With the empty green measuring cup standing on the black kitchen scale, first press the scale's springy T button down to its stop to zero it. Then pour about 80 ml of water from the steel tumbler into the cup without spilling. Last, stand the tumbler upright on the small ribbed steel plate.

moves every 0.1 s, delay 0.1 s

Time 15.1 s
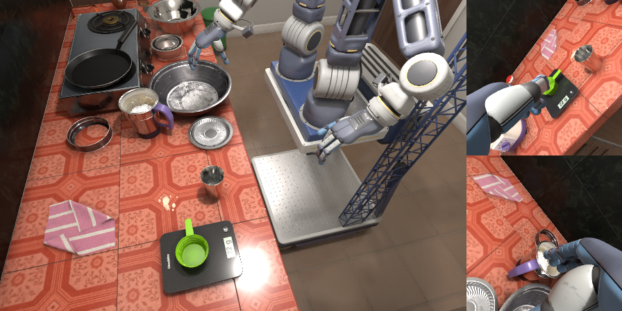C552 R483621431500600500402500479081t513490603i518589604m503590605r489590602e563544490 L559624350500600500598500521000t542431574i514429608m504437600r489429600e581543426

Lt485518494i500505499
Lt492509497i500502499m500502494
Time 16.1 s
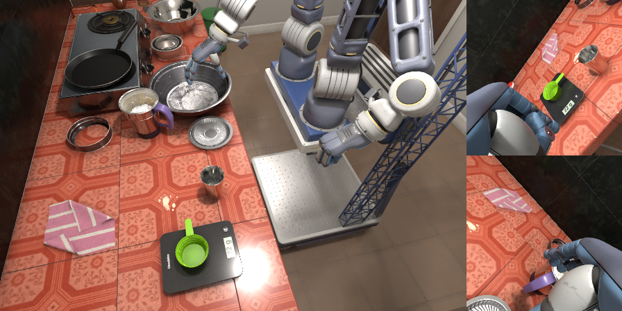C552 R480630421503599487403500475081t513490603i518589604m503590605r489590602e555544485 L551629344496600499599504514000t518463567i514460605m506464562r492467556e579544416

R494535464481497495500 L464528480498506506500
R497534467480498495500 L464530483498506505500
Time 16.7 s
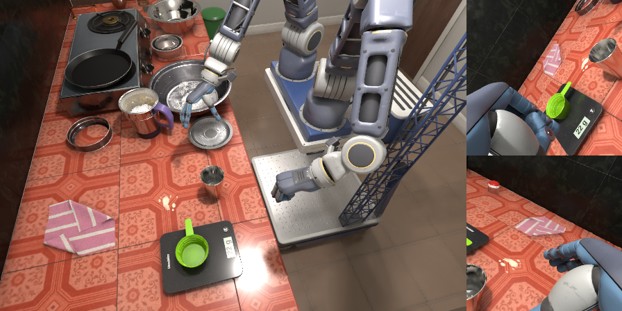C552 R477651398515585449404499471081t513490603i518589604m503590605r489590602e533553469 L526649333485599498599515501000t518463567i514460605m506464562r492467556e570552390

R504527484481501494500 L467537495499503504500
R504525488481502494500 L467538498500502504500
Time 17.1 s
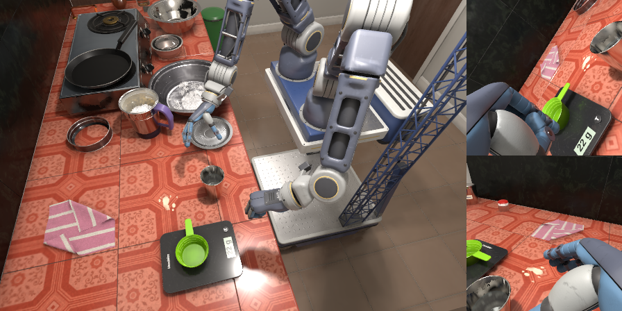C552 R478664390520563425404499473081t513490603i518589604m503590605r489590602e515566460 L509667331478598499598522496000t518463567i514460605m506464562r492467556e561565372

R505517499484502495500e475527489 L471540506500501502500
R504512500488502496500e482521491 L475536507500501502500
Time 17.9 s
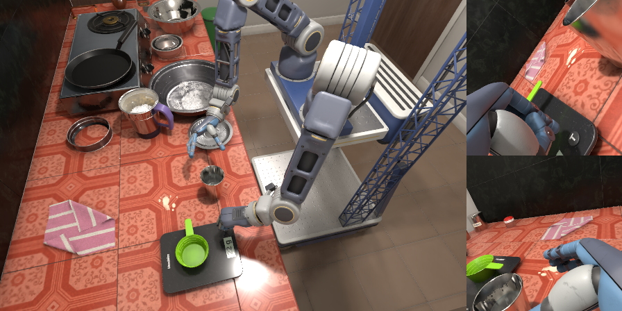C552 R479671388521543412403500477081t513490603i518589604m503590605r489590602e506576456 L494690335476597501597524495000t518463567i514460605m506464562r492467556e552579361

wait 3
R502498501 L501498501
L501497501
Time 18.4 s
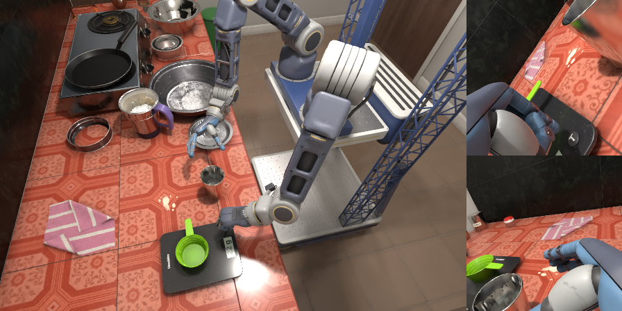C552 R479671388521543412403500477081t513490603i518589604m503590605r489590602e506576456 L494690335476597501597524495000t518463567i514460605m506464562r492467556e552579361

hold
hold
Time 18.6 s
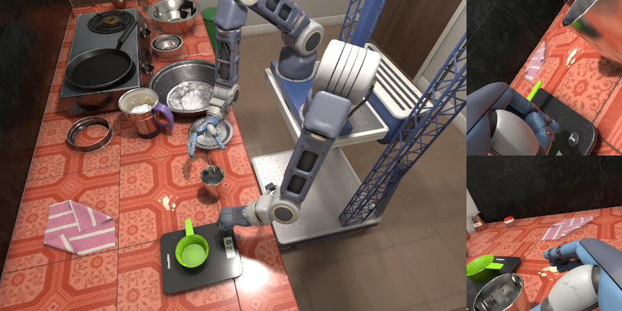C552 R479671388521543412403500477081t513490603i518589604m503590605r489590602e506576456 L494690335476597501597524495000t518463567i514460605m506464562r492467556e552579361

L501500501
R502503498 L501503501
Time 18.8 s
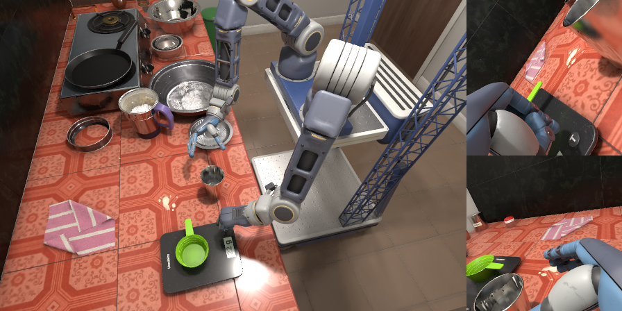C552 R480671388521543412403500477081t513490603i518589604m503590605r489590602e506576456 L494690335476597501597524495000t518463567i514460605m506464562r492467556e552579361

R502508494t500501500i500499500r500499500 L501507500
R504515489m500499500 L501513499
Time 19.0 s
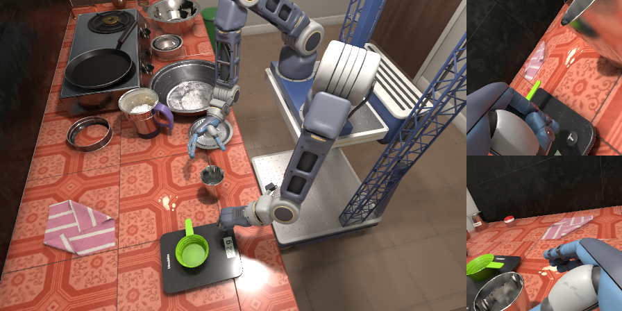C552 R480672388521543412403500477081t513490603i518589604m503590605r489590602e506577456 L494691335476597501597524495000t518463567i514460605m506464562r492467556e552579361

R505521485t500502501i500498501m500498500r500498500 L501517500
R506526481t500501500i500499500 L501515500
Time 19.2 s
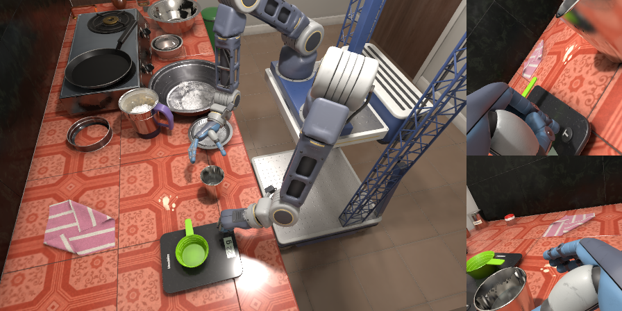C552 R480676385521543412403500477081t513491603i518588604m503589605r489589602e505580453 L494694335476597501597524495000t518463567i514460605m506464562r492467556e551582359

R506527478t500502501i500498501m500497500r500497500 L501512501
R506521479r500498500 L501509501
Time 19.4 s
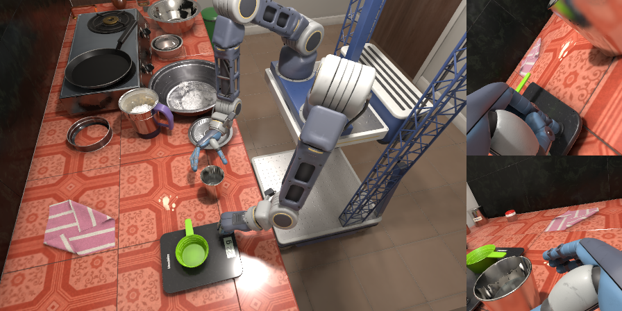C552 R481682380521543412403500477081t513492604i518587605m503588605r490588602e503585449 L494697335476597501597524495000t518463567i514460604m506464562r492467556e551584357

R506514482t500503501i500498501m501500500r500497500 L502509501
R505510484t500508501i500496501m500499500 L502510501
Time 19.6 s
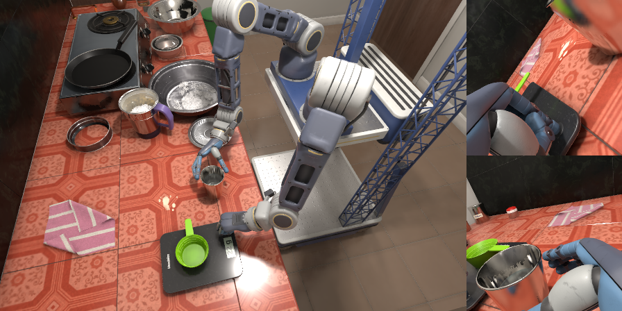C552 R483687375521543412403500477080t513493604i518586605m504586605r490585602e502592444 L493697335475597501597525495000t518463567i515461604m506464562r492467556e551585357

R505508486t500502500i500498500m500497500 Li500498501
R504505490t500508501i500498500
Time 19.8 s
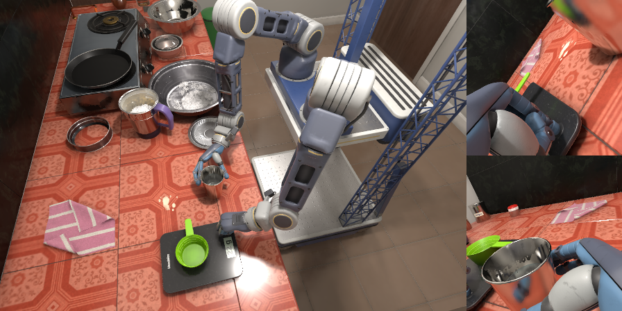C552 R484689372521543412403500477074t513498605i518583606m504585605r490584602e503594442 L493697335474597501597526495000t518463567i515462604m506464562r492467556e551585357

R503502493t500502499m500496500r500496500 L503509501i500498501
Rt500503499i500496499m500495500r500495500 L503504501i499497501
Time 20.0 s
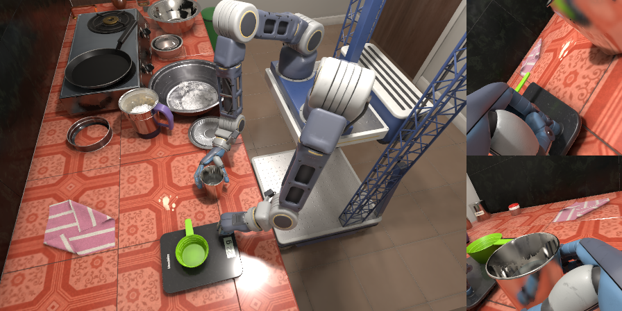C552 R484690370521543412403500477070t513501605i518582606m504583605r490583602e503595441 L494698335475597501597525495000t518463567i515461604m506464562r492467556e551585357

Rt500501499m500495500r500495500 L502496502e504497501
Rt500505500i500497500m500495500r500495500 L502482501
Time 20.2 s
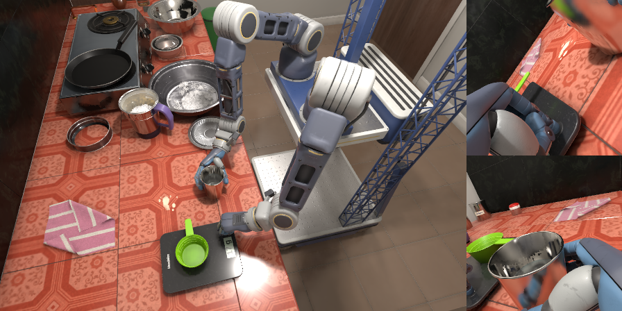C552 R484690370521543412403500477066t513501604i518579605m504580605r490580602e503595440 L494697335476597501597525495000t518463567i514460605m506464562r492467556e551585357

Rt500506500i500494500m500495500r500495500 L504467501
Rt500506500m500495500r500495500 L513459501
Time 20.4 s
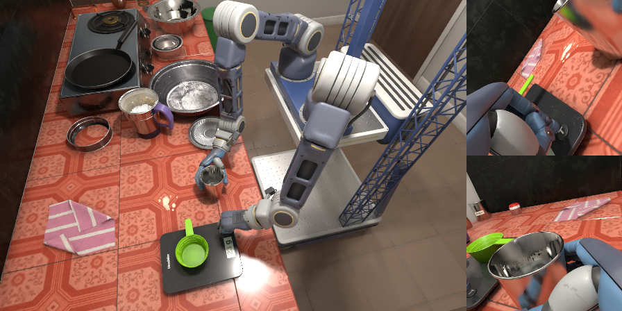C552 R484690370521543412403500477062t513503604i518578605m504578605r490577602e503595441 L494693335476597501597524495000t518463567i514459605m506464562r492467556e552583358

Rt500501500i500499500m500499500r500496500 L522458501i500501500
Rt501517499i500494501m500496500r500497500 L531461501
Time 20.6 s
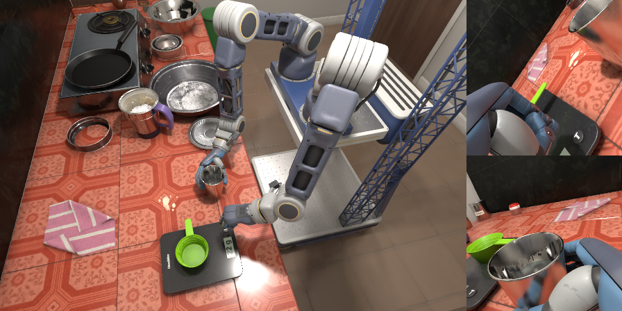C552 R484690370521543412403500477059t513504604i517576605m504576605r490575602e503595441 L497684335476597501597524495000t518463567i514459605m506464562r492467556e555576362

Rt502532495i500485500m500492499r500496500 L536465502
Rt503542489i500477498m500488498r500494500 L539467501
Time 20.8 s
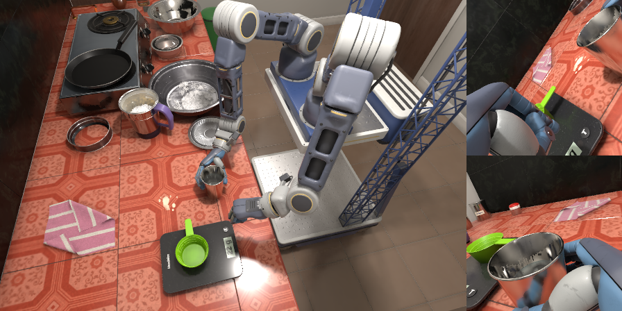C552 R484690370521543412403500477057t513506604i518576606m504576605r490574602e503595441 L506674335476597501597524495000t518463567i514460605m506464562r492467556e561567369

L538468501
Rt503541488i499476497m500486498 L535471501
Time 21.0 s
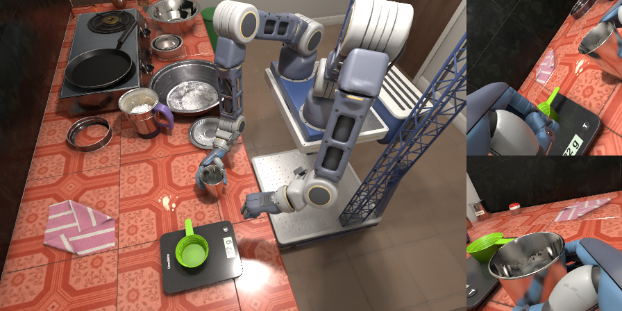C552 R484690370521543412403500477055t513507605i518575605m503575605r489574602e503595441 L512669334476597501597524495000t518463567i514460605m506464562r492467556e563565372

L530475502
Rt502541488 L523481501
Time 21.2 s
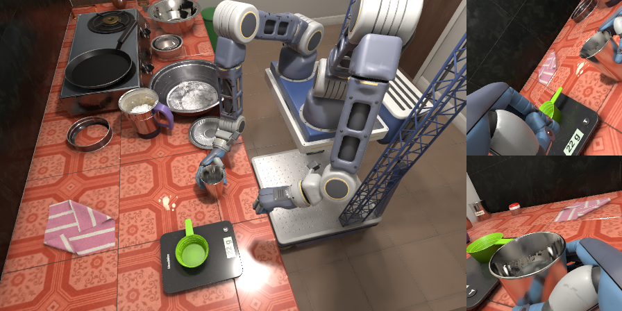C552 R484690370521543412403500477055t514507605i517575605m503575605r489574602e503595441 L521662335476597501597524495000t518463567i514460605m506464562r492467556e569559378

Rr501494500 L515488501
L507494501
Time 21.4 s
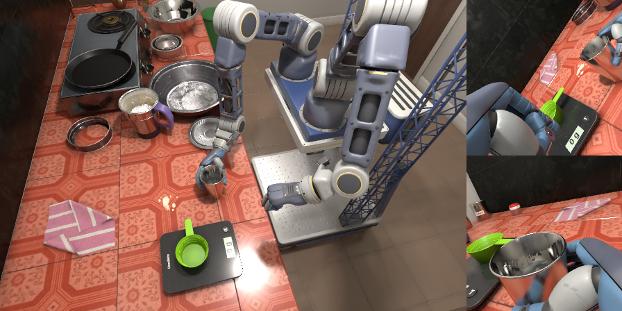C552 R484690370521543412403500477055t514507605i517575605m503575605r489573602e503595441 L524660335476597501597524495000t518463567i514460605m506464562r492467556e570558380

hold
hold
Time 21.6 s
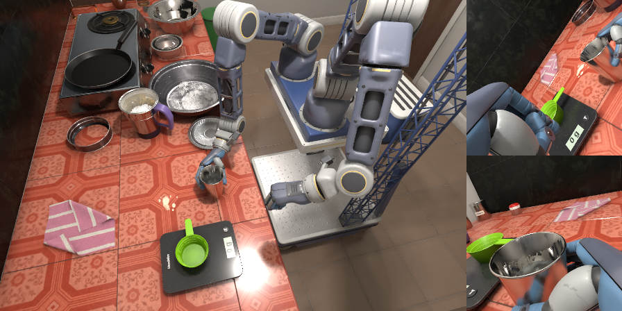C552 R484690370521543412403500477055t514507605i517575605m503575605r490573602e503595441 L525659335476597501597524495000t518463567i514460605m506464562r492467556e570557380

hold
hold
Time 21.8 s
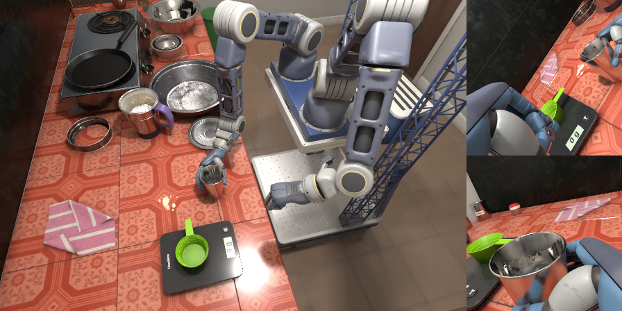C552 R484690370521543412403500477055t514507605i517575605m503575605r490573602e503595440 L525659335476597501597524495000t518463567i514460605m506464562r492467556e570557380

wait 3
R501493501t500541488
R500486500
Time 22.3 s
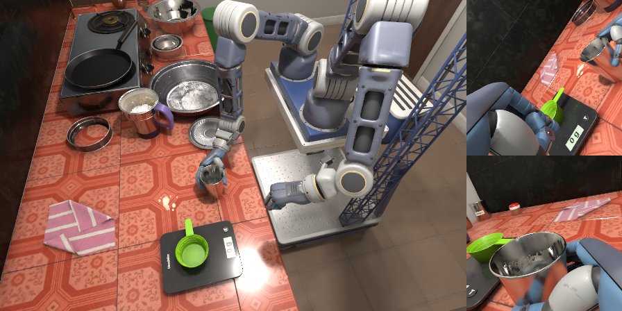C552 R484690370521543412403500477055t514507605i517575605m503575605r490573602e503594441 L524659335476597501597524495000t518463567i514460605m506464562r492467556e570558380

R499474498e510479505
R496464495500499502500
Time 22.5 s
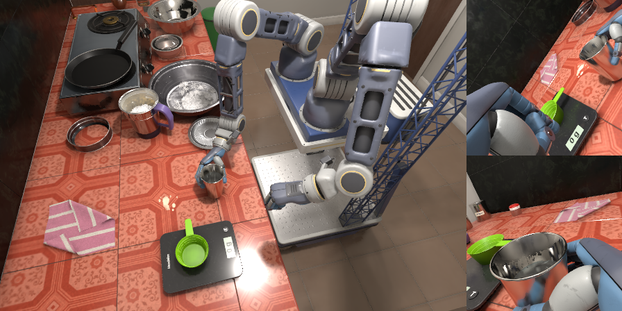C552 R484687370521543412403500477055t512507605i517574605m503575605r490574602e504593441 L524659335476597501597524495000t518463567i514460605m506464562r492467556e570558380

R488462484502499504500
R479467472504498507500 L501500501
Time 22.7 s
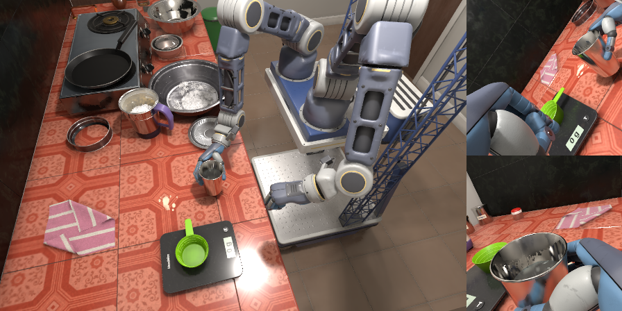C552 R483680369521543412403499476055t511507605i517574605m503575605r490574602e507587443 L524659335476597501597524495000t518463567i514460605m506464562r492467556e570557380

R473479462505498509500
R469490458506498510500t505544486i500474496m501483498r500495500
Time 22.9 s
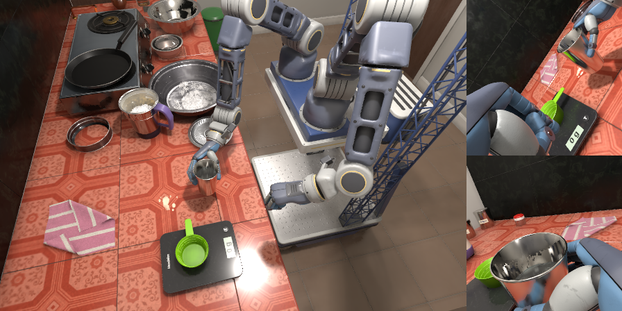C552 R477672361520548414404494474055t511507605i517574605m503575605r490574602e510583442 L525659335476597501597524495000t518463567i514460605m506464562r492467556e570558380

R467498457506498511500 L501499500
R468499456506497511500
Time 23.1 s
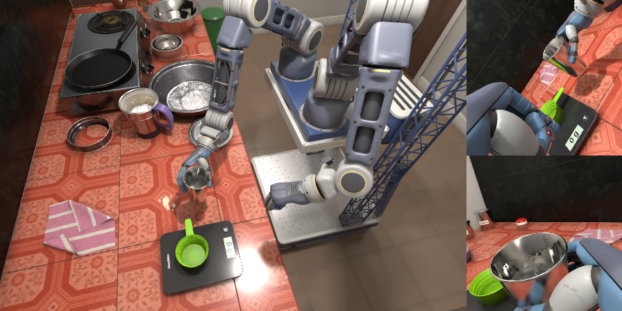C552 R472672354518552416404490473055t512507605i517574605m503575605r489574602e510585441 L525659335476597501597524495000t518463567i514460605m506464562r492467556e570558380

R468500456506497511500
R469501457506498511500
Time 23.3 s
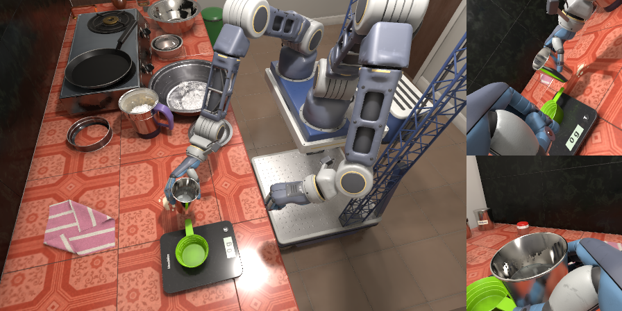C552 R464672345516557419406484470055t513507605i517574605m503575605r489574602e509591437 L525659334476597501597524495000t518463567i514460605m506464562r492467556e570558380

R476507461507498513500
R487512467507498515500
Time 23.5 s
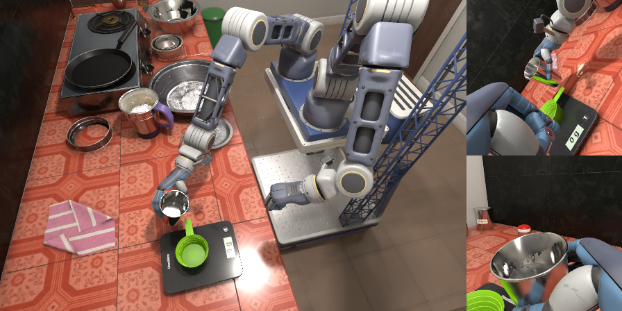C552 R456673333512563423409477467055t513507605i517574605m503575605r489574602e509602430 L525659334476597501597524495000t518463567i514460605m506464562r492467556e570558380

R499515477507499515500
R507515486506500514500e528520473
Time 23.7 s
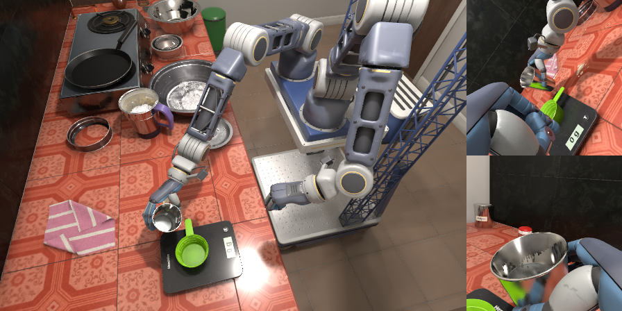C552 R453675328507567426411471464055t513507605i517574605m503575605r489574602e510606427 L525659334476597501597524495000t518463567i514460605m506464562r492467556e570558380

R509511493504500510500
R507507497502500506500
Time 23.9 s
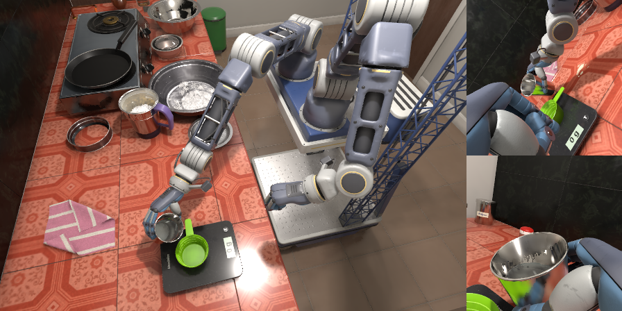C552 R455680324499572431415463462055t513507605i517574605m503575605r489573602e518611420 L525659334476597501597524495000t518463567i514460605m506464562r492467556e570558380

R503502500501501503500
hold
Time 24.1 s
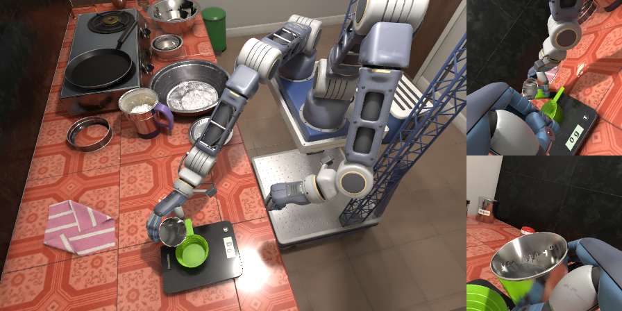C552 R455681324497573431417460462055t513507605i517574605m503574605r489573602e520612418 L525659334476597501597524495000t518463567i514460605m506464562r492467556e570558380

R500498502
hold
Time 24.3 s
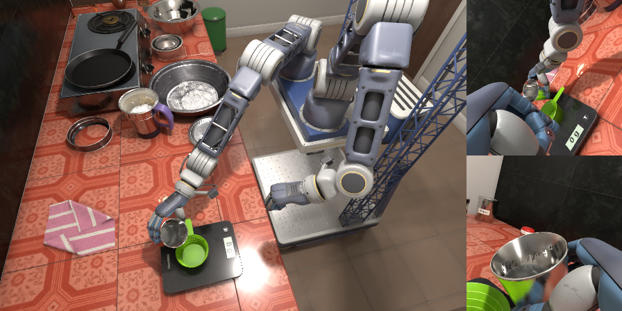C552 R456681324496573432417460462055t513507605i517574605m503574605r489573602e520612418 L525659334476597501597524495000t518463567i514460605m506464562r492467556e570558380

hold
hold
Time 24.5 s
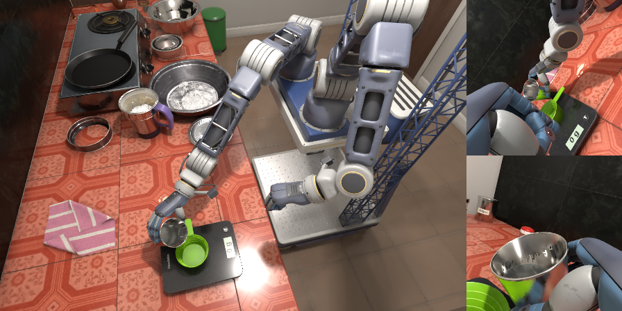C552 R455681324496573432416460462055t513507605i517574605m503574605r489573602e520612418 L525659334476597501597524495000t518463567i514460605m506464562r492467556e570558380

R501498501
hold
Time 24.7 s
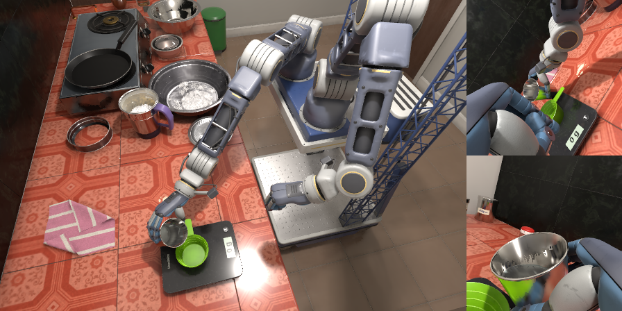C552 R455681324496573432416460462055t513507605i517574605m503574605r489573602e520612418 L525659334476597501597524495000t518463567i514460605m506464562r492467556e570558380

hold
hold
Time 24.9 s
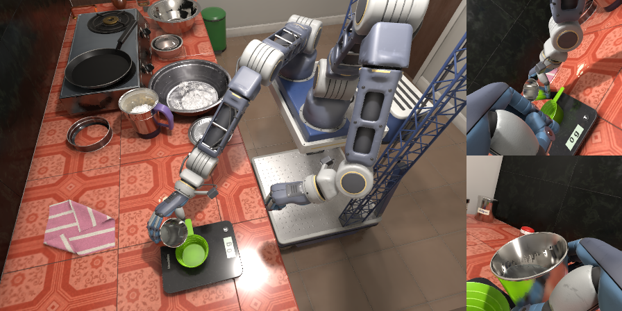C552 R455681324496573432416460462055t513507605i517574605m503574605r489573602e520612418 L525659334476597501597524495000t518463567i514460605m506464562r492467556e570558380

hold
hold
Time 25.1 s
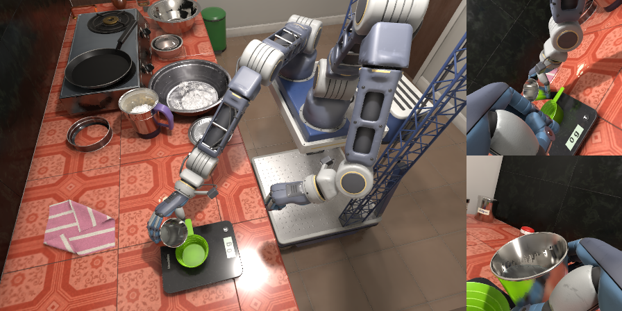C552 R455681324496573432416460462055t513507605i517574605m503574605r489573602e520612418 L525659334476597501597524495000t518463567i514460605m506464562r492467556e570558380

hold
hold
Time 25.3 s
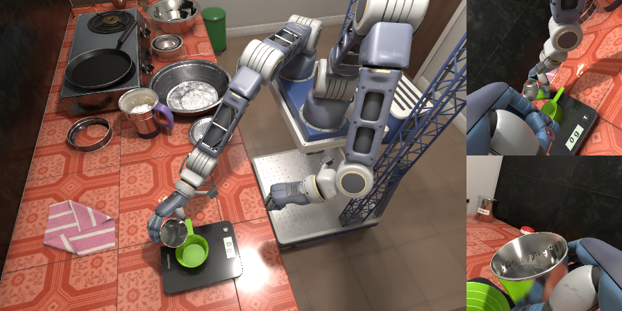C552 R455681324496573432416460462055t513507605i517574605m503574605r489573602e520612418 L525659334476597501597524495000t518463567i514460605m506464562r492467556e570558380

Re493500503
Re489500505
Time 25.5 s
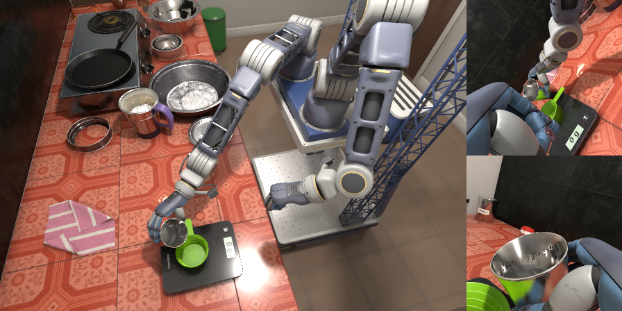C552 R456682324496573432416460462055t513507605i517574605m503574605r489573602e519612419 L525659334476597501597524495000t518463567i514460605m506464562r492467556e570558380

R499498501503500505500e496500502
R499499499507501511500
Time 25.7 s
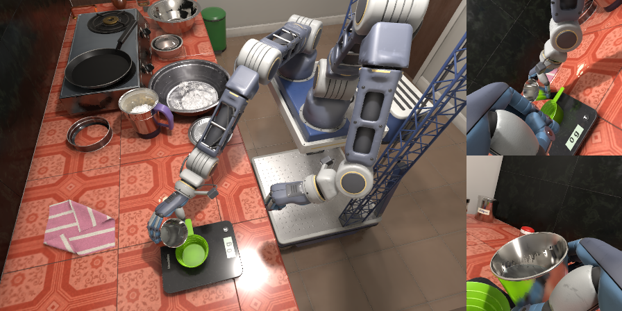C552 R455682324496573432417460462055t513507605i517574605m503574605r489573602e518612419 L525659334476597501597524495000t518463567i514460605m506464562r492467556e570558380

R499501499508501515500
R501501500508500517500
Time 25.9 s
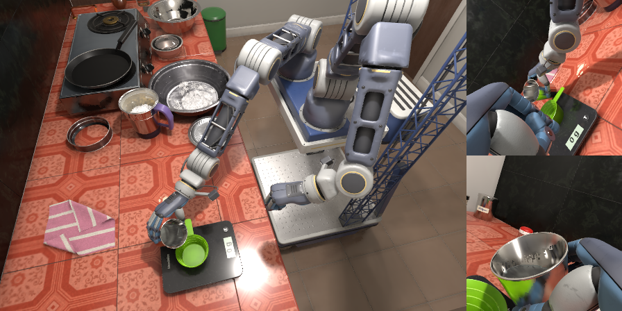C552 R455682324490576435419456461055t513507605i517574605m503574605r489573602e520613418 L525659334476597501597524495000t518463567i514460605m506464562r492467556e570558380

R501501501508500517500
R502499500508500517500
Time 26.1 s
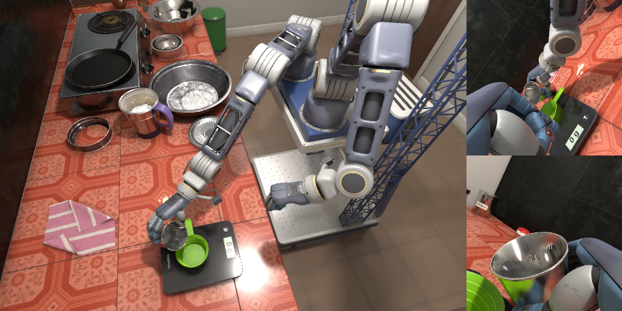C552 R454683324481578440425449458055t513507605i517574605m503574605r489573602e525614415 L525659334476597501597524495000t518463567i514460605m506464562r492467556e570558380

R502498500506501514500
R502498501504501509500
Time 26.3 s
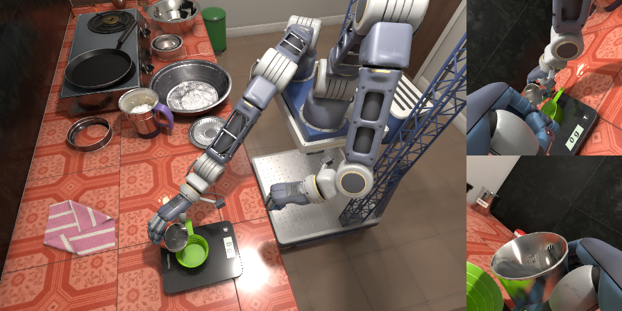C552 R454683324472579445432443454055t514507605i517574605m503574605r489573602e530616412 L525659334476597501597524495000t518463567i514460605m506464562r492467556e570558380

R502497501502500505500
R502498501501500504500
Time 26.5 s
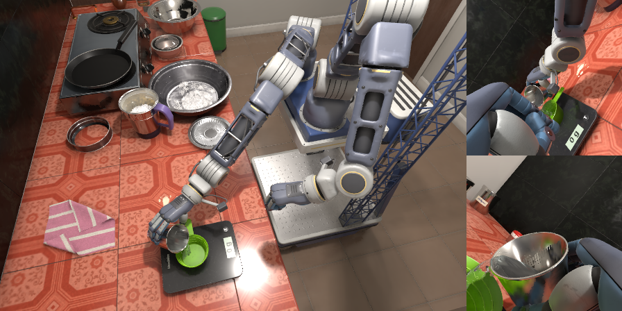C552 R454683324465578448436440452055t514507605i517574605m503574605r489573602e534618410 L525659334476597501597524495000t518463567i514460605m506464562r492467556e570558380

R502498501501500503500
R503498500502500503500i500474496r500494499
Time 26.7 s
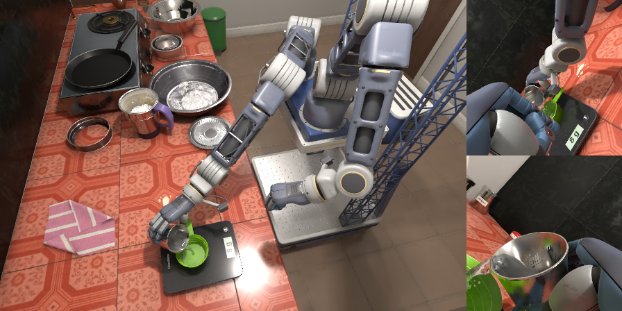C552 R454683324463578448437439452055t514507605i517574605m503574605r489573602e534618410 L525659334476597501597524495000t518463567i514460605m506464562r492467556e570558380

R502497500502500504500
R503498500502500504500
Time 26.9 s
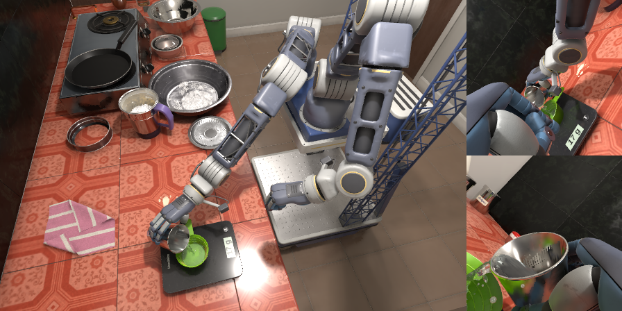C552 R455683324462578450439438451055t514507605i517574605m503574605r489573602e535619409 L525659334476597501597524495000t518463567i514460605m506464562r492467556e570558380

R502497501501500504500
R503497500501500504500
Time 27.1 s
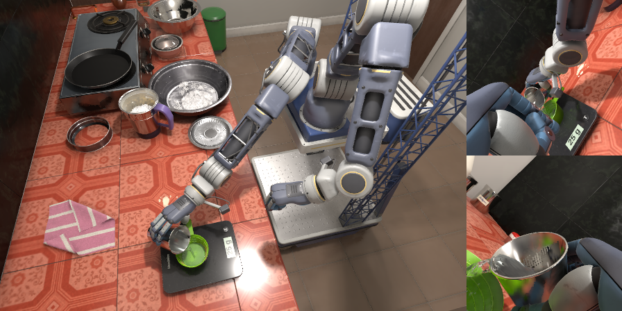C552 R455682323459577451441437450055t514506605i518574605m503574605r489573602e537620409 L525659334476597501597524495000t518463567i514460605m506464562r492467556e570558380

R502497500502500504500
R502497501502500503500
